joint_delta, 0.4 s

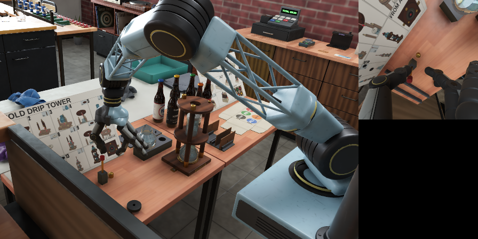R joints -53 54 -52 99 55 59 116, 700 227 127, -6 7 -100, -75 -66 0, 32, tips 0 -29 176, 30 122 159, 0 27 178, -30 125 157. Torso joints 504. Base. Camera -95 791 772, 58 -67 -46, -72 -69 10

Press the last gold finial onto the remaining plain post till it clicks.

R522535539502535456477501t500500500i500503497m500500500r500500500 B500500500
